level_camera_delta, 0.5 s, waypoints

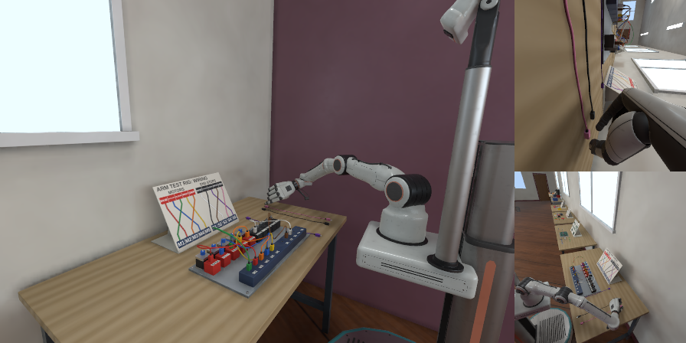R 83 496 1525, -75 57 33, -47 -10 -88, 9, tips 21 45 177, 22 88 178, 9 62 105, -14 57 94, -30 56 85. Base. Camera 533, 0 19 98, 100 -2 0

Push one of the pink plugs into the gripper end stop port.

R502529498500500499501t502499500i500501500m500500499r500500500l500500500 B500500500
